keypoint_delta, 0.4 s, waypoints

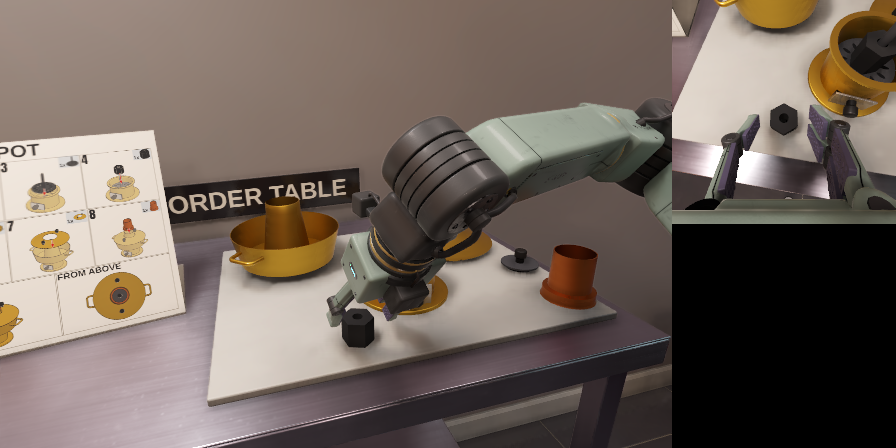R 20 263 410, -23 80 56, 92 0 38, 62. Camera 333, -2 34 94, 100 5 0

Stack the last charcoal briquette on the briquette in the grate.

R496523512536500515462501484
